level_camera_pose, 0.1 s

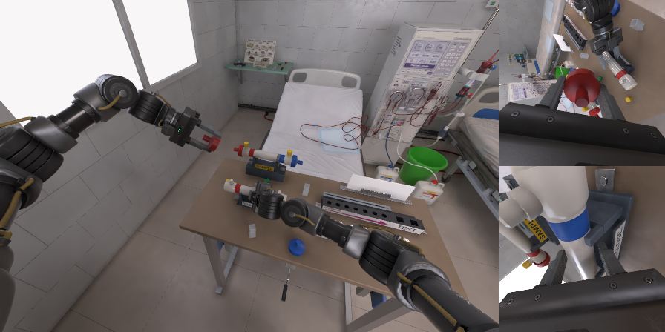R 27 613 528, -18 61 77, -21 74 -64, 54. L -118 356 522, 82 57 3, -57 82 -4, 55. Base. Camera 678, 0 66 75, 100 0 0
R507653382482561577479574436054 L471589380582557503443582496055 B500500500

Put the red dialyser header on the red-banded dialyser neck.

R507654383 L471589380582557503443582496049
